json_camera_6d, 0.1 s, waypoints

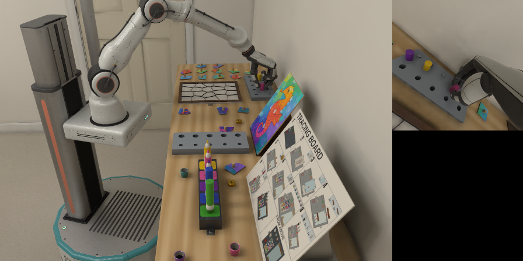R 332 -234 1753, 7 85 53, 99 -13 8, 17, tips 21 45 177, 34 83 178, 9 83 178, -14 58 93, -31 55 84. Base. Camera 766, -2 -86 -52
{"arm": {"position": [0.332, -0.234, 1.753], "rotation": [-0.135, -0.516, 0.846, 0.989, -0.127, 0.081], "gripper": 0.017, "thumb": [0.021, 0.045, 0.177], "index": [0.034, 0.083, 0.178], "middle": [0.009, 0.083, 0.178], "ring": [-0.014, 0.058, 0.093], "little": [-0.031, 0.055, 0.084]}, "base": [0.000, 0.000, 0.000]}

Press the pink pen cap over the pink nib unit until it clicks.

{"arm": {"position": [0.332, -0.236, 1.752], "rotation": [-0.135, -0.517, 0.845, 0.988, -0.129, 0.079], "gripper": 0.000, "thumb": [0.022, 0.056, 0.174], "index": [0.033, 0.076, 0.177], "middle": [0.008, 0.081, 0.176], "ring": [-0.014, 0.058, 0.089], "little": [-0.030, 0.056, 0.080]}, "base": [0.000, 0.000, 0.000]}
